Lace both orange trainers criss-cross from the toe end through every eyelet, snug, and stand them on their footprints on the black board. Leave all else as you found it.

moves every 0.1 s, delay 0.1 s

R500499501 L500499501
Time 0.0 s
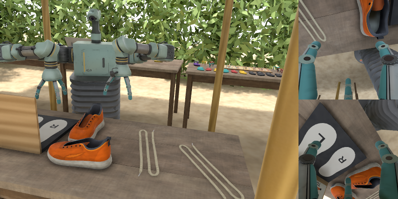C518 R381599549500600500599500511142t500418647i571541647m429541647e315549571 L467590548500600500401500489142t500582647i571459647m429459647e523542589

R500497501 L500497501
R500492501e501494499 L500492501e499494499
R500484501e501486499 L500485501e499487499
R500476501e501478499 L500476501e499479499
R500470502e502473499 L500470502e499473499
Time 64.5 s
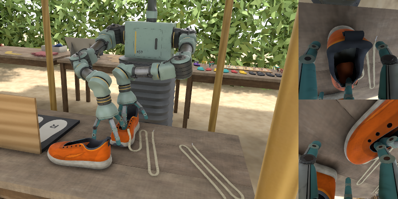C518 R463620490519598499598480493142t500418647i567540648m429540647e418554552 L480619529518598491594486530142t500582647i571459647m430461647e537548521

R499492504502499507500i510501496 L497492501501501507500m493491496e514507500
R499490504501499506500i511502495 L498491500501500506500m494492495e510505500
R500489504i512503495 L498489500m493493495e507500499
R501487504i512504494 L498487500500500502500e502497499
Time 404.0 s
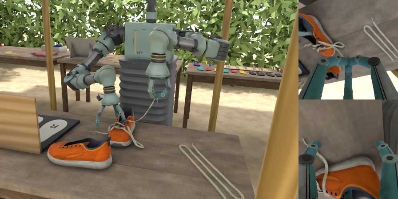C518 R458626539513599490592492537142t500418646i571541646m429541647e398586588 L510574491500600500600500499000t500507634i506496635m494497633e573527518

L529438489500498500500
Rm502498501 L529438490e509461507
L528441490500498500500
L519457494
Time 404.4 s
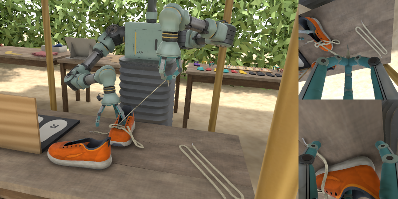C518 R458626539513599490592492537142t500418646i571541646m429541647e398586588 L519553487500600500600500501000t500507634i506496635m494497633e578512521

L510477497
hold
hold
hold
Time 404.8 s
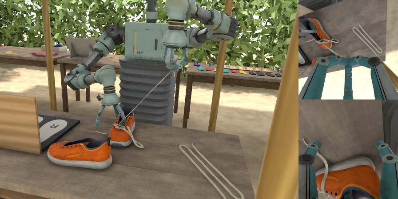C518 R458626539513599490592492537142t500418646i571541646m429541647e398586588 L523545485500600501600500502000t500507634i506496635m494497633e580505522

hold
L501498501
L502497501
L503496500
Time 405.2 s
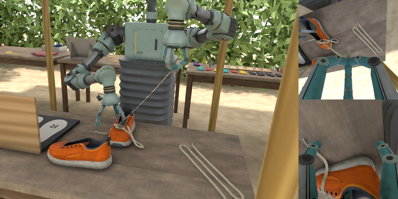C518 R458626539513599490592492537142t500418646i571541646m429541647e398586588 L523545485500600500600500502000t500507634i506496635m494497633e580505522

L503495500
Rm501497502 L503494500
L503494500
L503494500
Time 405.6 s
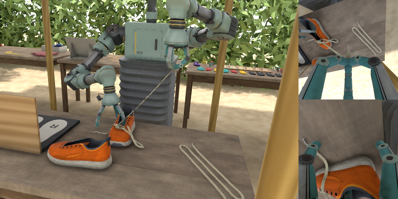C518 R458626539513599490592492537142t500418646i571541646m429541647e398586588 L524544485500600501600500503000t500507634i506496635m494497633e580504523

Rm501497501 L503495500
L503495500
L504495500
Rm501497500 L504494500
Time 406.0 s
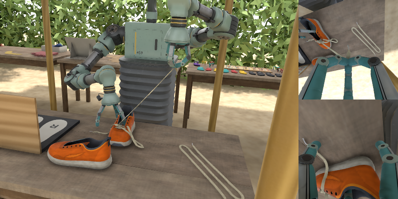C518 R458625539513599489592492537142t500418646i571541646m429541647e398586588 L525542484500600500600500502000t500507634i506496635m494497633e580503523

L503494500
L503494500
L503494500
L503494500
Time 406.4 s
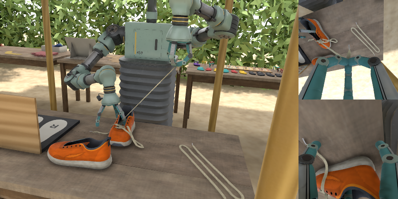C518 R458626539513599490592492537142t500418646i571541646m429541646e398586588 L526541484500600501600500502000t500507634i506496635m494497633e581503523

L503494500
L504494500
R500499501500500500500 L500499501
hold
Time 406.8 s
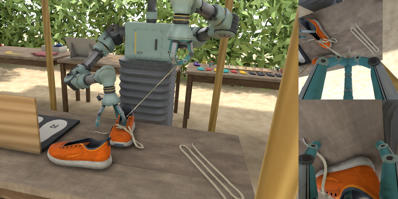C518 R458626539513599490592492537142t500418646i571541646m427541646e398586588 L527539483500600501600500502000t500506634i506496635m494496633e581502524

Rm504497502
hold
Rm505497502
hold
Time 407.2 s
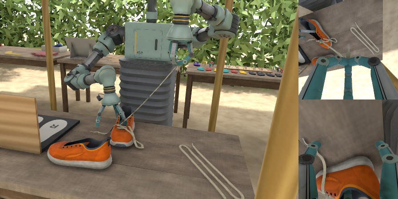C518 R458626539513599490592491538142t500418646i571541646m427541646e398586588 L527540484500600500600500502000t500507634i506496635m494496633e581502524

hold
Rm505498502
Rm506498503
hold
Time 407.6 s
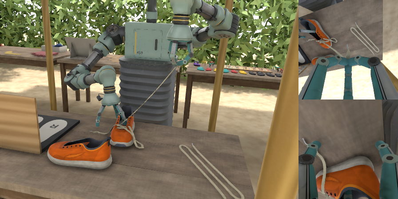C518 R458626539513599490592491537142t500418646i571541646m428541646e398586588 L527540484500600501600500502000t500507634i506496635m494496633e581502524

hold
R500492501 L500518504499492498500
R500484501m506497502 L500538506498483497500
R500478501 L501555508497476497500
R500476501 L501558508497474497500
